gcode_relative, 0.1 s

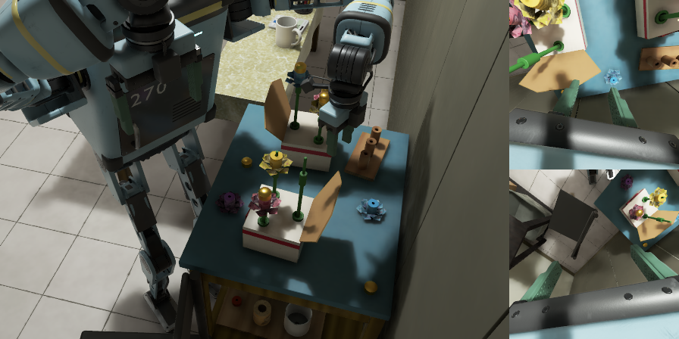R 395 -174 559, 0 0 -100, 0 100 0, 110. L 441 221 269, 7 0 -100, -13 99 -1, 47. Base. Camera 918 -437 1055, -51 44 -74, 64 77 1

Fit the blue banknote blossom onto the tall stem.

T2 G91 G1 X8.6 Y12.3 Z-17.4
